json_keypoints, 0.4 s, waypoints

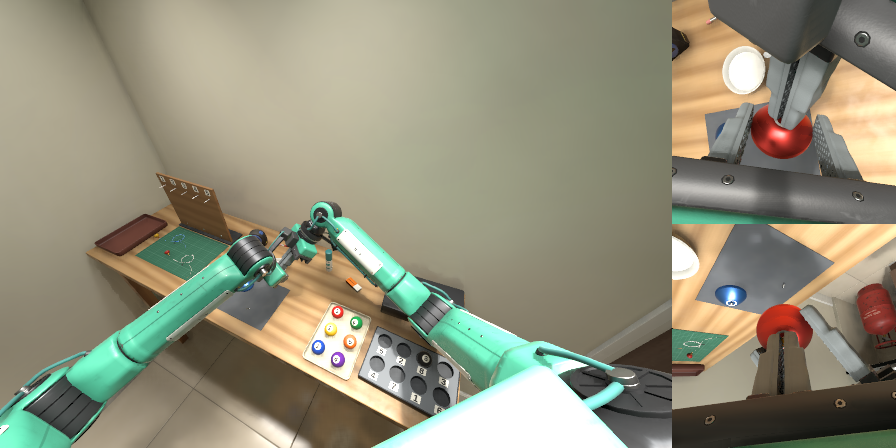R 637 -43 960, 0 68 -73, -100 0 0, 3. L 635 -26 946, 48 -22 -85, -84 -41 -37, 54. Camera 137 -30 1507, 73 -26 -63, -34 -94 0
{"right": {"points": [637.2, -124.3, 1047.9, 648.6, -42.8, 959.9, 626.0, -42.7, 959.9]}, "left": {"points": [577.0, 0.7, 1048.3, 603.8, -40.7, 932.9, 665.6, -10.6, 960.1]}}

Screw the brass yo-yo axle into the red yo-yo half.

{"right": {"points": [638.3, -124.8, 1047.9, 652.8, -51.3, 952.3, 622.2, -35.4, 967.3]}, "left": {"points": [576.5, 0.1, 1048.2, 607.2, -39.2, 934.4, 661.2, -12.9, 958.1]}}
